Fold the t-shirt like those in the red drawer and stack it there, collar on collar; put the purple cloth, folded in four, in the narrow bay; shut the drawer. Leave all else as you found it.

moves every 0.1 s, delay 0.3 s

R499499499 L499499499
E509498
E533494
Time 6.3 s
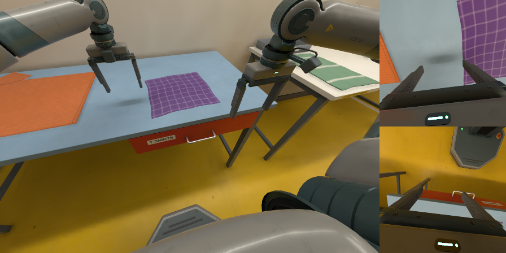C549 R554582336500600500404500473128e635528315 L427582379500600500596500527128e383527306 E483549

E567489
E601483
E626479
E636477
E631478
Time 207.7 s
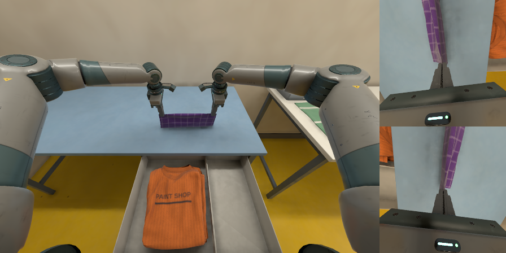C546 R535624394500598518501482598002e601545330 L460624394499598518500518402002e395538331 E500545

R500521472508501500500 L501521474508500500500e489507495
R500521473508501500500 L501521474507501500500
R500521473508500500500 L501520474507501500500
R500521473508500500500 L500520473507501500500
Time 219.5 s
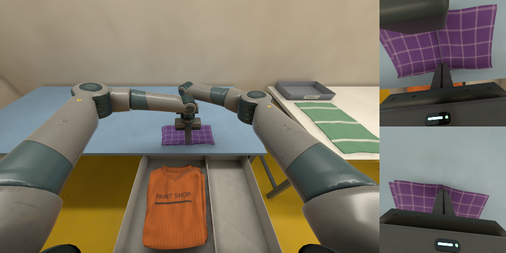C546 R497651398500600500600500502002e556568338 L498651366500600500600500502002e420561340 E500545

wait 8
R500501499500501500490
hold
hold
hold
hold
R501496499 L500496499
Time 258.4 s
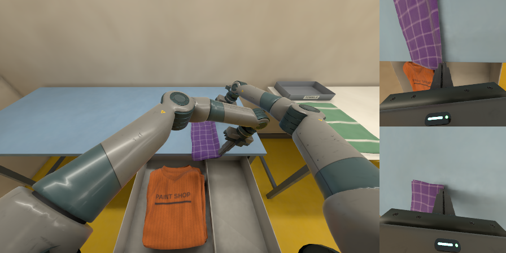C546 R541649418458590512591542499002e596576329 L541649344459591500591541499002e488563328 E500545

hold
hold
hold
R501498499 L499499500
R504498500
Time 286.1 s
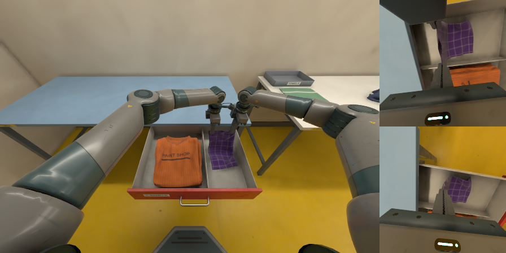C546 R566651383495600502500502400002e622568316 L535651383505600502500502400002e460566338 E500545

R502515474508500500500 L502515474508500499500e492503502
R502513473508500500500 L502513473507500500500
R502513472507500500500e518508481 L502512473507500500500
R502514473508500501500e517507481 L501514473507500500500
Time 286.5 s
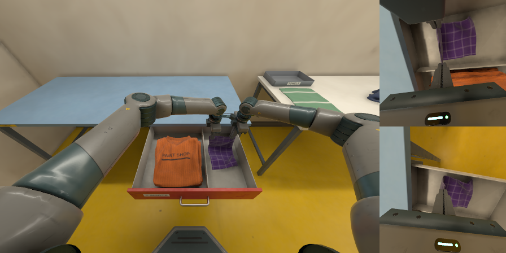C546 R567658378495599512500512401002e627572311 L536658378505599512500512401002e456569339 E500545

R501515474508500501500 L502515473508500500500
R501517474508500501500 L502517474508500500500
R501518475508500500500 L502518475508500500500
R502518476508500500500 L502519476508500500500
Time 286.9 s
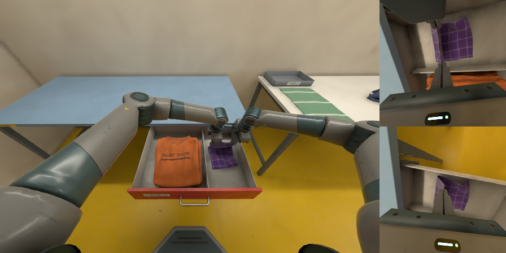C546 R567663370495598520500520402002e633574305 L537663370505598520500520402002e454569339 E500545

R502518479507500500500 L502519479507500500500
R501517481507500500500 L502517481506500500500
R501514485 L501514484505500500500
R500511488504500500500 L500511488504500500500
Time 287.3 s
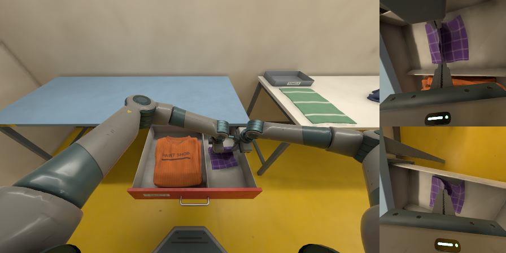C546 R568669362495596528499528404002e638577298 L537669363505596528500528404002e455572339 E500545

L500506492
hold
R500500498 L500500498501500500500
hold
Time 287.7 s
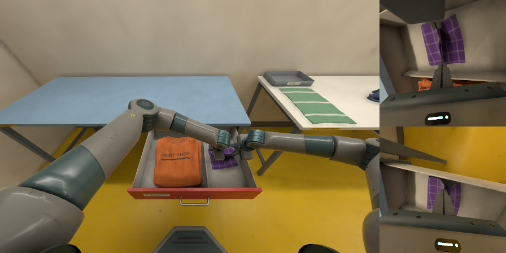C545 R568673358495594533499533406002e640581294 L538673358505594533500533406002e456575338 E500545

hold
L499499499
L499498500
R499495503 L498495503499500500500
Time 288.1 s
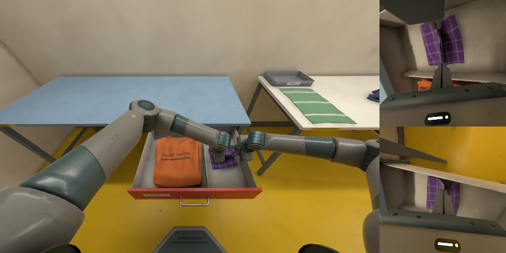C546 R569674357495594534499534406002e640582293 L538674358505594534500534406002e457576338 E500545

R498491507498500500500 L498491507497500500500
R497485512496500499500e492488515 L497485512495500500500
R496480516493500499500 L496481516494500499500
R495477519492500499500 L496477519493500499500
R495476520491500500500 L495476520492500499500e494486503
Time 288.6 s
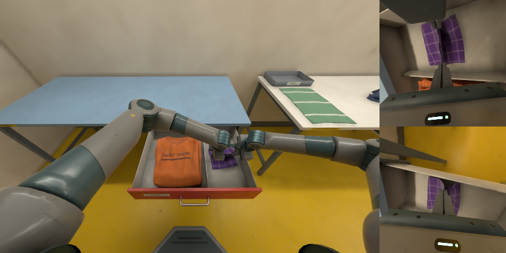C545 R569673359495594533499533406002e640582294 L538673359505594532500532405002e456575338 E500545

R496475520492500500500 L496475520492500500500e496486502
R495475520492500500500 L496475520492500500500e499486502
R495474520493500500500 L496475520493500500500
R494475521493500500500 L495476520493500500500
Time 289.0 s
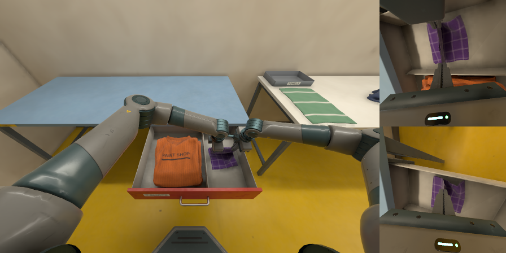C546 R568667364495597525499525403002e637577299 L537666365506597525500525403002e454572339 E500545

R494475521494500500500 L494476521494500500500
R494476522494500500500 L495476522494500499500
R495476521494500500500 L494476521494500500500
R494475521494500500500 L495475520494500500500
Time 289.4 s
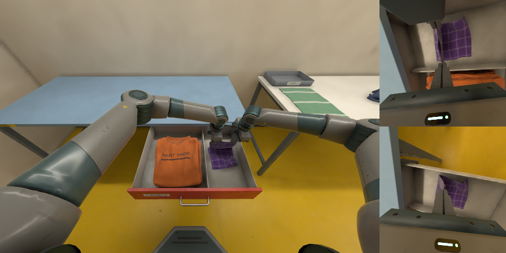C546 R567659371495598517499517401002e633572305 L536659371505598517500517401002e453567339 E500545

R494474519494500499500 L495474519494500500500
R494473517495500499500 L495473518495500500500
R495471516496500499500 L494472517496500500500
R495470515496500500500 L494470515496500500500
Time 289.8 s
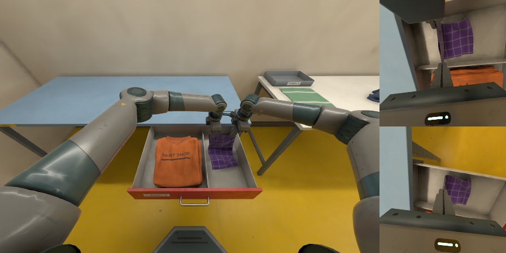C546 R565652378494599510499510401002e628569310 L535652378505599510500510401002e454565340 E500545

R495469514496500500500 L494469513496500500500
R495469513496500500500e483484514 L495469512496500500500e511486499
R495470510496500500500 L496470510496500500500
R496471509 L496472509
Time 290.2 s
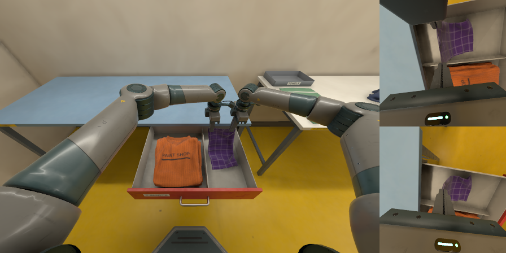C546 R564643383495600505499505400002e624565315 L533643383505600505500505400002e456562339 E500545

R497476506498500500500 L497477506498500500500
R497482504498500499500 L497482503
R498489501 L498488501499500500500
hold
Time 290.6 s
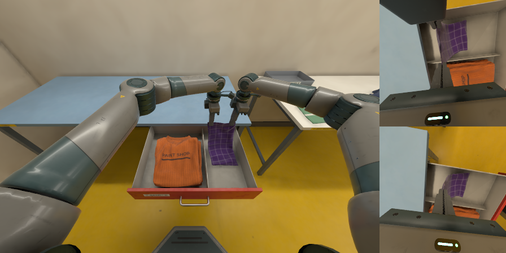C546 R563635387494600502499502400002e620560318 L532635387505600501500501400002e458557339 E500545

hold
R499498499
hold
hold
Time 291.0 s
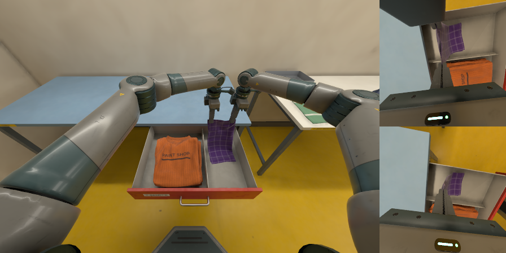C546 R563631388495600500499500400002e618558320 L532631388505600500500500400002e458555339 E500545

hold
L498499499
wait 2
R500502501 L499503501
R501507504 L500507503
R502513508 L501513507
R503518511 L503518510
R504521512 L504521512
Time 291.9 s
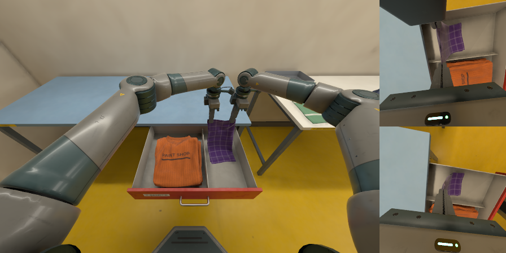C546 R563631388495600500499500400002e618558320 L532631388505600500500500400002e459555339 E500545

R505523512 L504523512
R505524511 L504523511
R505523511 L504523510
R505524510 L504524509
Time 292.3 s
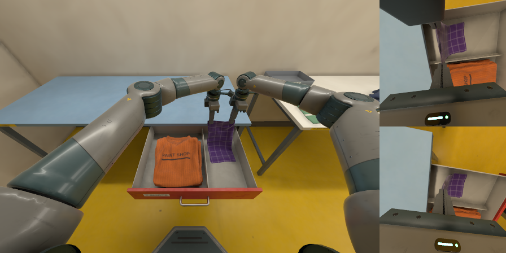C546 R564637391495600499499499400002e616560321 L533637391505600500500500400002e463559338 E500545

R505524509501500500500 L504524509
R505524506 L505525506501500500500
R505524502503500500500 L505524502503500500500
R505523495504500500500 L504523494505500500500
